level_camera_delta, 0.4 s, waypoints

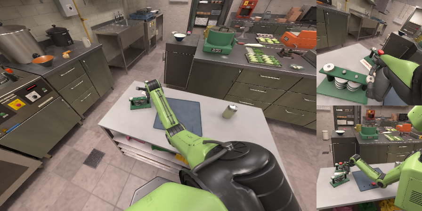R -82 556 574, -21 98 1, 3 0 100, 8, tips 12 31 107, 19 63 109, 7 44 63, -10 42 56. Head -28 49. Camera 634, 0 75 66, 100 0 0

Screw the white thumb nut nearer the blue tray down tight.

R500500500500501500492t512522488i504478485m500500500r500500500
